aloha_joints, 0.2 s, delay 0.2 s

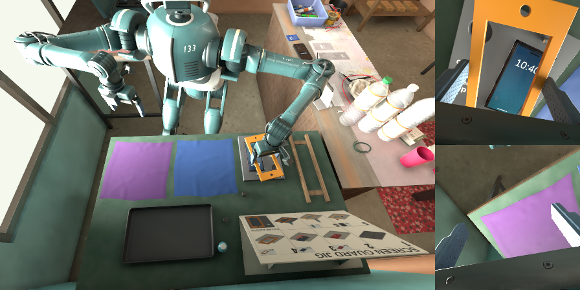R joints 101 45 -83 129 -74 96 -95, 323 -141 179, 0 0 -100, 0 100 0, 110. L joints 82 92 -86 119 -92 87 55, 332 427 72, -1 1 -100, 48 -88 -1, 95. Torso joints 286. Base. Camera 727 297 798, -48 -9 -87, -24 97 4
[1.433, 1.612, -1.509, 2.070, -1.608, 1.516, 0.963, 0.86, 1.769, 0.791, -1.455, 2.248, -1.300, 1.681, -1.661, 1.00, 0.286, 0.000, 0.000, 0.000]

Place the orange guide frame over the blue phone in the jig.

[1.408, 1.577, -1.511, 2.153, -1.625, 1.498, 0.889, 0.78, 1.768, 0.792, -1.455, 2.249, -1.300, 1.681, -1.661, 1.00, 0.286, 0.000, 0.000, 0.000]
